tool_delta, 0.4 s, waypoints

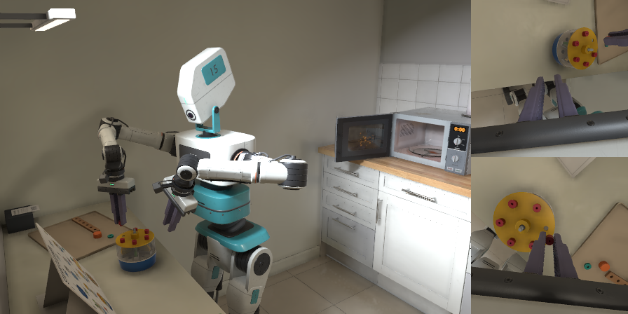R -447 610 1330, 0 100 0, -95 0 30, 15. L -234 556 1170, -34 87 37, -59 -50 63, 20. Base. Camera 778, -1 27 96, 100 3 0

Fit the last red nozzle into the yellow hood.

R506490507500501500485 L500500500 B500500500
